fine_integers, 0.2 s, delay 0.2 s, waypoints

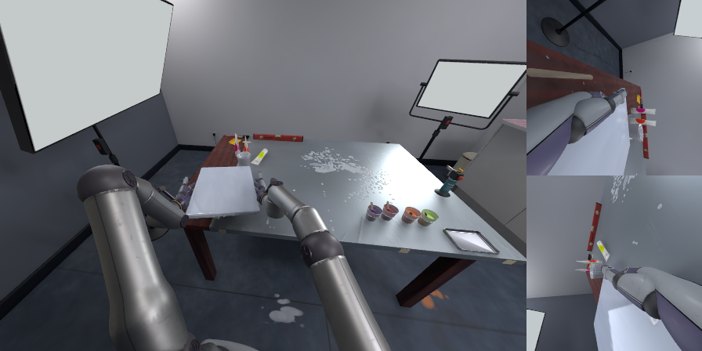R 632 395 926, 13 98 13, 79 -3 -62, 38, tips 76 96 95, 32 145 119, 6 156 124, -21 147 120. L 528 580 925, 94 -31 14, -33 -71 62, 38, tips 76 -97 95, 32 -145 120, 5 -159 124, -21 -147 120. Camera 49 36 1459, 73 33 -59, 41 -91 0
63198,39519,92608,-13903,-5615,-8435,3790,7550,9645,9532,3182,14534,11872,550,15637,12438,-2075,14695,11957,52771,57978,92471,16645,2994,17115,3845,7560,-9661,9536,3171,-14456,11976,550,-15856,12362,-2075,-14711,11987

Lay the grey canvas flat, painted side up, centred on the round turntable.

62935,39644,92465,-13868,-5558,-8367,3606,7536,9630,9536,3224,14543,11862,550,15236,12839,-2089,14423,12144,52703,58042,92461,16567,2995,17223,2967,6777,-10171,9269,3172,-14111,12220,550,-15431,12632,-2075,-14355,12244
